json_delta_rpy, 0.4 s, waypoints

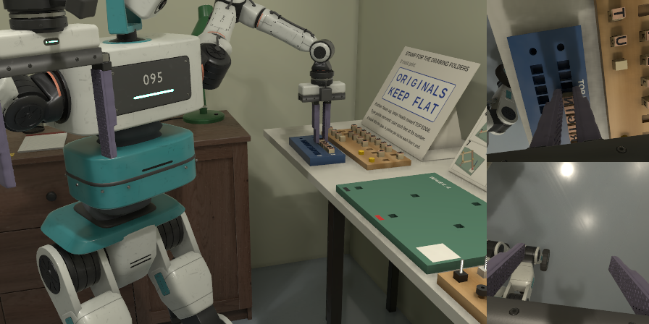R 417 -345 287, 0 0 -100, 0 -100 0, 128. L 131 602 42, 0 0 -100, 57 82 0, 16. Base. Camera 1031 -629 500, -67 67 -33, 71 70 -3

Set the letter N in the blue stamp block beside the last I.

{"right": {"position": {"x": 0.0, "y": 0.1, "z": 0.0}}, "left": {"position": {"x": 0.4, "y": 0.2, "z": -3.7}, "rotation": {"roll": 0.0, "pitch": -0.1, "yaw": 0.0}, "grip": 0.23}, "base": {"forward": 0.0, "left": -0.1, "turn_left": 0.0}}
